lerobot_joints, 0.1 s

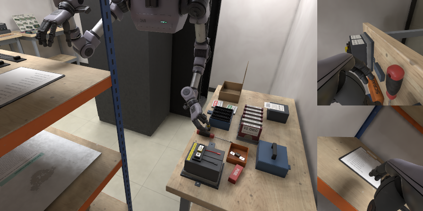R joints 38 23 123 -155 106 -170, 536 -224 543, 26 -1 -97, 97 5 26, 96, tips 15 -12 123, 26 105 124, 5 106 125, -16 106 122, -40 102 103. L joints -38 2 84 -98 -39 60, 209 374 68, 4 82 -57, -100 5 0, 46, tips 15 -16 124, 23 -77 125, 5 -77 125, -11 -40 66, -27 -38 59. Torso joints 749. Base. Camera 1144 476 755, -79 -33 -52, -39 92 0
{"right_j1.pos": 38.4, "right_j2.pos": 23.1, "right_j3.pos": 122.8, "right_j4.pos": -155.3, "right_j5.pos": 106.5, "right_j6.pos": -169.8, "right_grip.pos": 100, "right_thumb_x.pos": 15.0, "right_thumb_y.pos": -12.0, "right_thumb_z.pos": 123.1, "right_index_x.pos": 25.9, "right_index_y.pos": 105.4, "right_index_z.pos": 124.4, "right_middle_x.pos": 5.0, "right_middle_y.pos": 106.3, "right_middle_z.pos": 125.3, "right_ring_x.pos": -16.1, "right_ring_y.pos": 106.2, "right_ring_z.pos": 121.7, "right_little_x.pos": -39.7, "right_little_y.pos": 102.0, "right_little_z.pos": 103.2, "left_j1.pos": -38.0, "left_j2.pos": 2.2, "left_j3.pos": 84.4, "left_j4.pos": -97.6, "left_j5.pos": -39.4, "left_j6.pos": 59.6, "left_grip.pos": 48, "left_thumb_x.pos": 14.8, "left_thumb_y.pos": -16.2, "left_thumb_z.pos": 124.3, "left_index_x.pos": 23.2, "left_index_y.pos": -77.3, "left_index_z.pos": 125.2, "left_middle_x.pos": 5.0, "left_middle_y.pos": -76.9, "left_middle_z.pos": 124.9, "left_ring_x.pos": -11.3, "left_ring_y.pos": -40.0, "left_ring_z.pos": 65.7, "left_little_x.pos": -27.0, "left_little_y.pos": -37.5, "left_little_z.pos": 59.3, "t1.pos": 748.9, "forward.pos": 0.0, "left.pos": 0.0, "turn_left.pos": 0.0}

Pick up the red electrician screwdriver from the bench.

{"right_j1.pos": 38.4, "right_j2.pos": 23.1, "right_j3.pos": 122.8, "right_j4.pos": -155.2, "right_j5.pos": 106.5, "right_j6.pos": -169.8, "right_grip.pos": 100, "right_thumb_x.pos": 15.0, "right_thumb_y.pos": -12.0, "right_thumb_z.pos": 123.1, "right_index_x.pos": 25.9, "right_index_y.pos": 105.4, "right_index_z.pos": 124.4, "right_middle_x.pos": 5.0, "right_middle_y.pos": 106.3, "right_middle_z.pos": 125.3, "right_ring_x.pos": -16.1, "right_ring_y.pos": 106.2, "right_ring_z.pos": 121.8, "right_little_x.pos": -39.7, "right_little_y.pos": 102.0, "right_little_z.pos": 103.2, "left_j1.pos": -37.6, "left_j2.pos": 2.0, "left_j3.pos": 83.4, "left_j4.pos": -98.3, "left_j5.pos": -39.7, "left_j6.pos": 60.4, "left_grip.pos": 48, "left_thumb_x.pos": 14.8, "left_thumb_y.pos": -17.2, "left_thumb_z.pos": 124.3, "left_index_x.pos": 23.0, "left_index_y.pos": -78.0, "left_index_z.pos": 125.2, "left_middle_x.pos": 5.0, "left_middle_y.pos": -76.9, "left_middle_z.pos": 124.8, "left_ring_x.pos": -11.4, "left_ring_y.pos": -40.0, "left_ring_z.pos": 65.8, "left_little_x.pos": -27.6, "left_little_y.pos": -37.4, "left_little_z.pos": 58.9, "t1.pos": 748.8, "forward.pos": -0.1, "left.pos": 0.0, "turn_left.pos": 0.0}
